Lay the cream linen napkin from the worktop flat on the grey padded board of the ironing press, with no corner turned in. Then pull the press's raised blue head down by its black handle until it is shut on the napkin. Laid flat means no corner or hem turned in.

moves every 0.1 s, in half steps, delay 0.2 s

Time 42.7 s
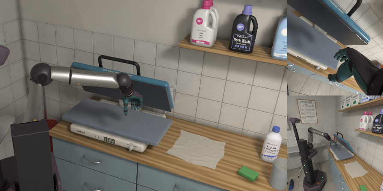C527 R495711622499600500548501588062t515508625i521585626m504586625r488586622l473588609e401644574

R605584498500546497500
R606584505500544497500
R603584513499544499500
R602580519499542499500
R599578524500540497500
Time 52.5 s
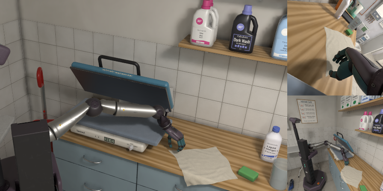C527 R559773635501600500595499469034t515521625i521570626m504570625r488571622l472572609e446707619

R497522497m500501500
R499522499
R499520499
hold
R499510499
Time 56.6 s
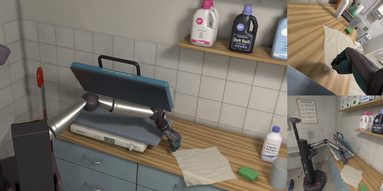C527 R555772632501600503595500470000t514546623i521552626m504550625r487551621l473553609e442700620

R512502508499494501500t500478501i501517501m498522503r500517501l499517501
R515504508497492500500t500476502i502520501m499524503r500519500l500517500
R515504511497492500500t500479501i500516499m501515499
R514506509497494500500t500490500i499507499r500507499l501507499
R512508508499494501500m501501498
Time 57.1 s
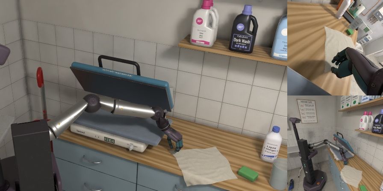C527 R557773633501600502596500472022t514530624i522566627m502568628r487566622l471568610e444702619

R510512505499496501500t501499500r500501500
R507514505499496501500
R504516502
R500518500t500501501i500499500m501499500
R499518499
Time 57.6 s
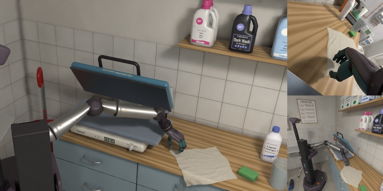C527 R560775635500600500597500476038t515520624i521573626m503573625r487573622l472575609e447706617

R497518500
R497520500
R497516500
hold
hold
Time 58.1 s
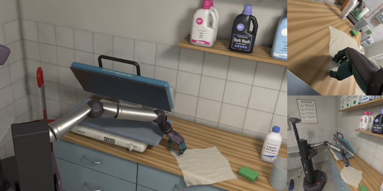C527 R560779635500600500597500477036t515521625i521572626m504572625r487573622l472575609e448708617

R497512497
Rt501506500i500494500m500495500r500495500l500495500
hold
Ri500493500m500495500r500495500l500495500
Rt501507500i500493500m500495500r500495500l500495500
Rt501507500i500493500m500495500r500495500l500495500
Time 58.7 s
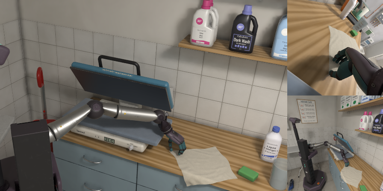C527 R560779635500600500597500477032t514522625i521569626m504569625r487569622l472571609e448709617

Rt501508499i500493499m500495500r500494500l500495500
Rt500508499i500492499m500495500r500494500l501495500
Rt501508499i500493500m500495500r500494500l501495500
Rm500495500r500494500l500495500
Rt501507500i500495500m500495500r500494500l500495500
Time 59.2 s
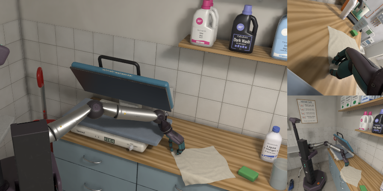C527 R560779635500600501597500477019t514527625i521559625m504562625r487562622l472564609e448709617

R497512497t500507500i500494500m500495500r500494500l500495500
Ri500494499m500495499r500494500l500495500
Rt500508499i500494498m500494499r500494500l500495500
Rt501509499r500494500l500495500
Rt501510499m500496500l500495500
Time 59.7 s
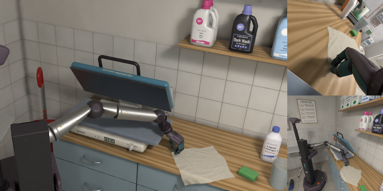C527 R560779635500600501597500477005t514533625i521551626m504554625r487553622l472556609e448709617

Rt501509499m500496500l500496500
Rt501510499
Rt501510498
Rt501511496i499500500
Rt503522491i499493498m500496498
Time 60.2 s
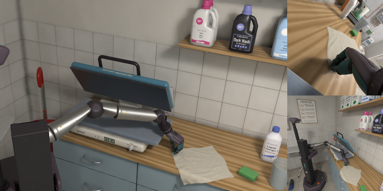C527 R560778635500600501597500477000t514538626i522548624m504548625r487547622l472550609e448709617

Rt504532484i498487494m500493496
Rt505533483i498484492m501492495
hold
hold
hold
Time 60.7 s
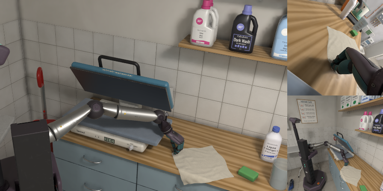C527 R560779635500600500597500477000t513545624i521548625m504548625r487547622l472549609e448709617

hold
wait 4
R491500490500502500500
R481490482501502499500
R475476474504500499500m498491495e471452512
R469464471506500498500
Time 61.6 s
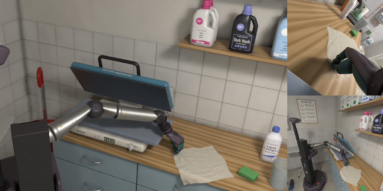C527 R560779635500600500597500477000t514545624i522549625m507548625r487547622l472549609e448708617

R466454471507500496500
R463450471507500496500
R459446475509500498500
R456442478509500498500
R454440482509500498500t503516493i498490496m499496497r500504500l500504500
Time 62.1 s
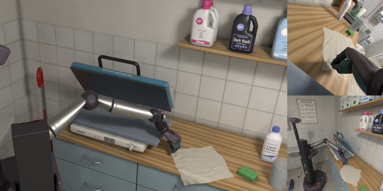C527 R554772630502600504597499476000t514547623i522550625m505549625r487547622l472549609e441696619

R455438486509500498500
R457436488510500496500t503514494i499491496
R455436492510500496500t502509496i500493497m500498499
R451440496509500498500t502503498i501496499m500499500
R446448503507500496500t501499499i500499500m499501500
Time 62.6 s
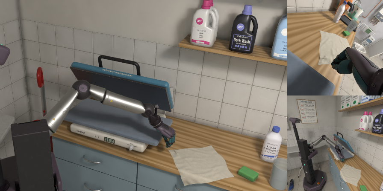C527 R545759626505599511597498476000t513546623i521552626m504550625r487550622l472553609e432680617

R444464518
R443480535
R446494551
R451498557
R454500560501498499500m500499500
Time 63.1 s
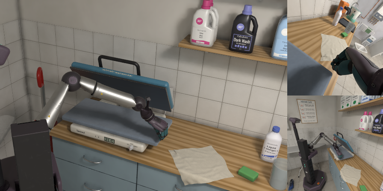C527 R536750628507598516597497476000t513544623i522551626m503551625r487551622l472553609e420670616

R455498561502496496500
R458498564506492492500m501499500
R464498562506492489500
R475500544505492490500
hold
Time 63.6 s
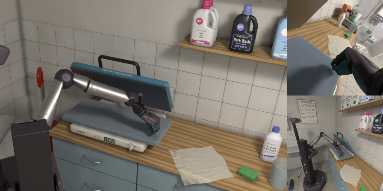C527 R526750640508598517597496478000t513543623i522551626m503551625r487551622l472553609e411670621

hold
R497498500
hold
hold
R518498484499498501500t501500500i500501500m500501500r500502500l500502500
R540498470497494503500t501490501i501512502m500511501r500511500l498510501
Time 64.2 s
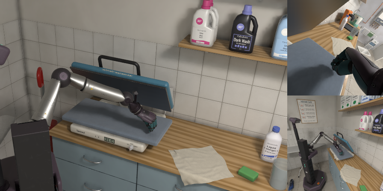C527 R522750648512597520598491481000t513543623i522551626m504551625r487551622l472553609e408669623

R561498457496492504500t500478501i502521501m499516501r500516501l500518501
R569500454494490505500t500476501i500522500m500517500r500518500l501520500
R578500455493488507500t500483500m500511499l502514499
R583504458490488506500m501509499r500509499l501507499
R587512463487488506500t501498500i499502499
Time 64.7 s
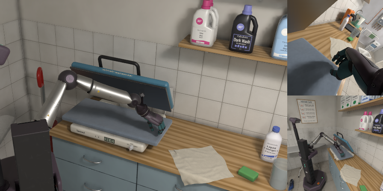C527 R532750641509598517599494486031t514523624i523571627m503567626r487568622l472572610e417670618

R587520468484488506500i499500499l500501500
R579532475484490506500
R570544483486492505500t501501500i499499500
R556554490487494504500
R540558497490494504500
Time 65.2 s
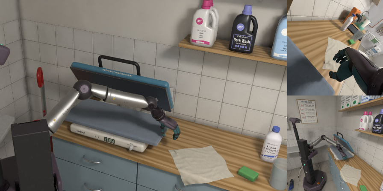C527 R550754634502600507600498495041t514518624i521575625m504574625r487574622l472576609e435680613

R525560501
R515556502496496501500
R507538502497498500500
R503518500
hold
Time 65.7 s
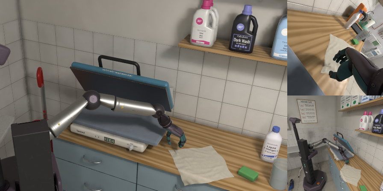C527 R557767634500600501600500499040t515519624i521574626m504574625r487574622l472576609e445693613

hold
R501512507497500500500
R504524513494498500500
R505536517
R505538514497498500500
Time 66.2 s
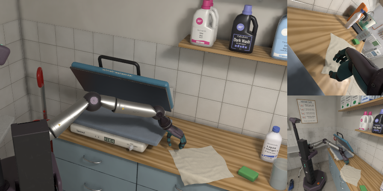C527 R558769634500600499600500499040t515519624i521574626m504574625r487574622l472576609e446695613

R502538509497498500500
R500536503
R497532500
R497526500
R499518499
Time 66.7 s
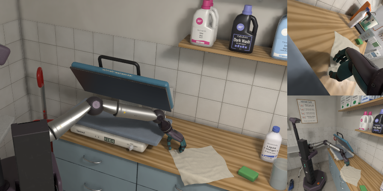C527 R559777637500600496600500501040t515519624i521574626m504574625r487574622l472576609e448702615

hold
Ri501501500
hold
hold
Rt500505500i500496500m500495500r500495500l500496500
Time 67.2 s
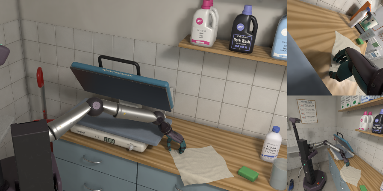C527 R559779637501600497600499501040t515519624i521573625m504574625r487574622l472576609e448704615

R496512498500500503500
Rm500495500r500495500l500496500
Rt500504500i500495500m500495500r500495500l500495500
Rt500504500m500495500r500495500l500495500
Rm500495500r500495500l500495500
Rt500504500i500495500m500495500r500495500l500495500
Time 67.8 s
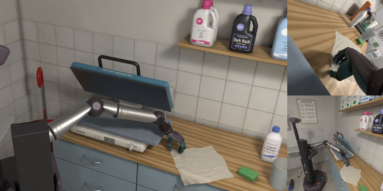C527 R559779637500600497600500501033t515522624i521572625m504568625r487568622l472572609e449704615

Rt500504500i500494500m500495500r500495500l500494500
Rt500504500m500495500r500495500l500494500
Rt500504500i500493499m500495500r500495500l500494500
Rt500504500i500492499m500495500r500495500l500494500
Rt500505500m500495500r500495500l501494500
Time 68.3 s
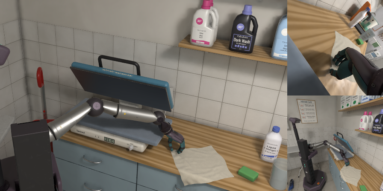C527 R560779637501600497600499501023t515527624i521570626m504560625r487560622l472563609e448704615

Rt500505500m500495500r500494500l501494500
Rt500505500i501495500m500495500r500494500l500494500
Rt501506500i501495500m500495500r500494500l500494500
Rt501506500i500495500m500495500r500494500l500495500
Rt501507500i500494500m500495500
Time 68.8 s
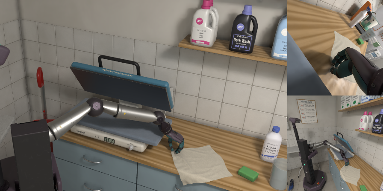C527 R559779637500600497600500501011t514531625i521563625m504553626r487552622l472554610e448704615

Rt501507500i500495500
Rt501508499i500494499
Rt500510499i500494499
Rt501510499i500495500
Rt501507499i500496500
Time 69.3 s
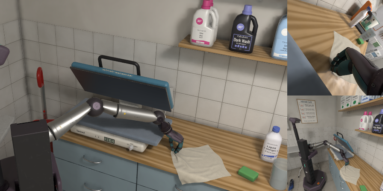C527 R559778637500600497600500501002t514535626i521556626m504548626r487547622l472549610e449704614

Rt501505498i500495499
Rt501510497i500498499m500497498
R498508494t502523492i499492497m501494497
R494500490503502500500t504535486i498487494m501491495
R491490487504502499500t505539481i498484492m501489494
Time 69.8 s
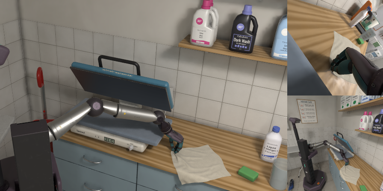C527 R559778637499600497600501501000t514537626i521550625m504548626r487547622l472549610e449704614

R488482484506502498500
R485472484506502498500i499483492
R485466484506502498500t504536482
R488472487
hold
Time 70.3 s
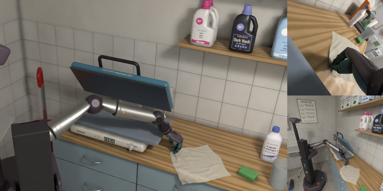C527 R558777635500600499600500500000t515540626i520551625m506549627r487547622l472549610e447699614

hold
R497498500
hold
hold
hold
hold
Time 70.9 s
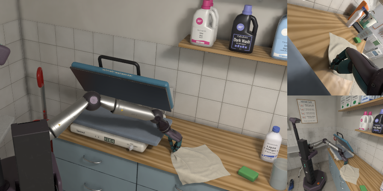C527 R556773633500600501600500499000t516540626i522550625m507549627r487547622l472549610e445695614

R489488488506502498500
R479476476510506496500
R465462467516510494500
R458456465516510494500
R454448469519510494500
R453442475519512494500
R453438480519512494500e450434483
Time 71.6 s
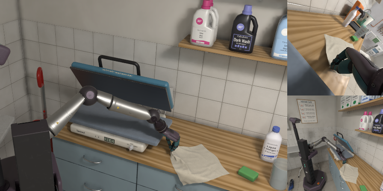C527 R552768629503600509600497494000t516540626i522550625m507549627r487547622l472549610e440685612

R454434485517512495500
R451436490516510497500
R448440498514510498500
R441458512510506499500
R439476530
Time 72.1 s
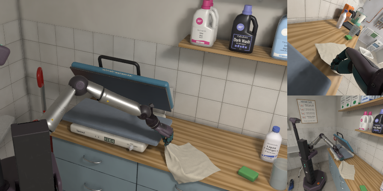C527 R543757626508598520599494486000t516540626i522550625m507549627r487547622l472549610e430671607

R441490545
R446496556501500499500
R450498561502500496500
R451498562503498495500
R454498565503494492500
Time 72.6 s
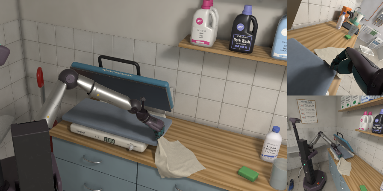C527 R531750632510596525598494483000t516541626i522550625m507549627r487547622l472549610e419664610

R454498565503492489500
R455498567503494489500
R452498564503494489500
R451500565503496492500
R451500562503496492500
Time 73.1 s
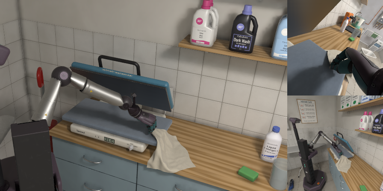C527 R521750646515595528598488486000t516541626i522550625m507549627r487547622l472549610e409664616

R451500562503496492500
R450498561503494489500
R447500558505494488500
R446502559506492486500
R444502558506492486500
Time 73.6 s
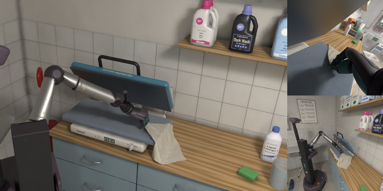C527 R511750660521593531598482489000t516541626i522550625m507549627r487547622l472549610e398667623

R447504552505492485500
R461502537
hold
hold
R499498499501500499500
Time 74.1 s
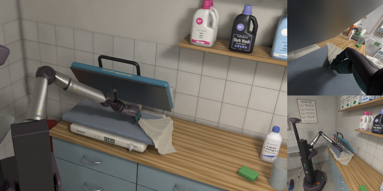C527 R501751672528589535596473493000t516541625i522550625m507549627r487547622l472549610e386670629

hold
hold
hold
hold
R484500503497496503500
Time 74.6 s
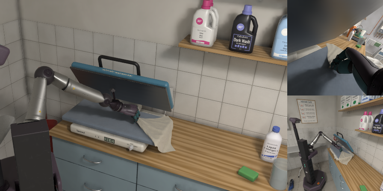C527 R500750673529589536596472493000t516541625i522550625m507549627r487547622l472549610e385671629

R467502508491492505500
R453502513488486508500
R445502514485484508500
R441502515485484508500
R437502516484482509500
R434502516484480509500
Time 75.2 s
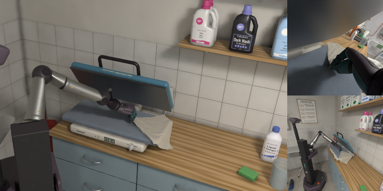C527 R493751675523592532597475501000t516541625i522550625m507549627r487547622l472549610e383669627

R431502516484480509500
R428500516484478509500
R427500514483478507500
R427498514483478507500
R427498511483478507500
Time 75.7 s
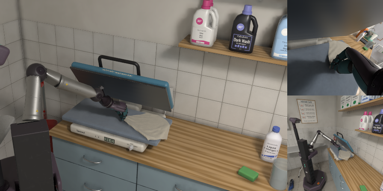C527 R479752679514596524597482517000t516541625i522550625m507550627r487547622l472549610e377665623

R427498509483478507500
R427500506484476506500
R426500504486474505500
R425500500486472505500
R425500497488470505500
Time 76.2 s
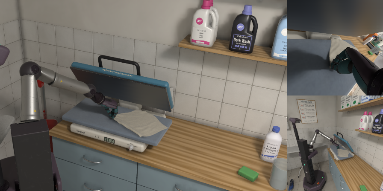C527 R463752681506599513593490535000t516541625i522550625m507550627r487547622l472549610e372661618

R427502490488470505500
R430502485490470504500
R432502480490470504500
R435502478491470502500
R439504477494472502500
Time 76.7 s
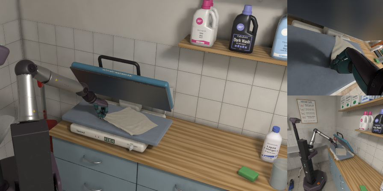C527 R447753680501600504584496554000t516541625i522549625m507550627r487547622l472549610e370655609

R447508477496476501500
R457512479499480501500
R471510486
hold
R496502496
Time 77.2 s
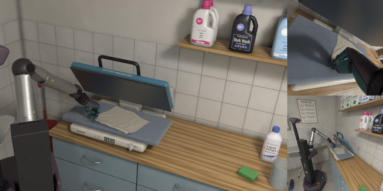C527 R434754676500600500572500569000t516541625i522549625m507550627r487547622l472549610e371650600

hold
hold
hold
R488496492500498500500
R473490484500496500500
R457486476
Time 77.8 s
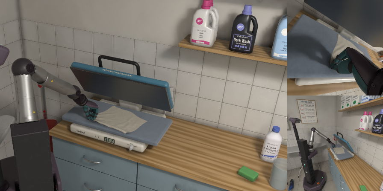C527 R433755675500600500570500571000t516541625i522549625m507550627r487547622l472549610e371649599

R451486472500494500500
R446490470500494500500
R445496468500494500500
R442500468500494500500
R442502468500492500500
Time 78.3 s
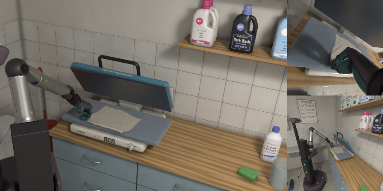C527 R423753670500600500568500574000t516541625i522549625m507550627r487547622l472549610e367647591

R442504468
R444508470499494501500
R444512470499494501500
R449512473500494500500
R466510480
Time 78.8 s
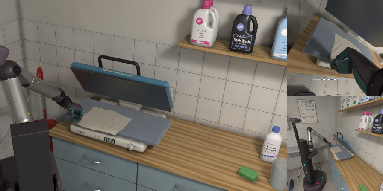C527 R411754664500600500564500577000t516541625i522549625m507550627r487547622l472549610e361646582

R482506489
hold
R500500497
hold
hold
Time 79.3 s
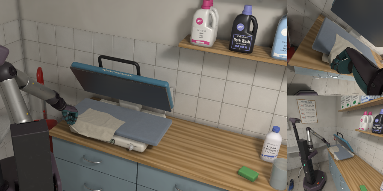C527 R405755661500600500563500578000t516541625i522549625m507550627r487547622l472549610e358646579

hold
hold
hold
R503500500
hold
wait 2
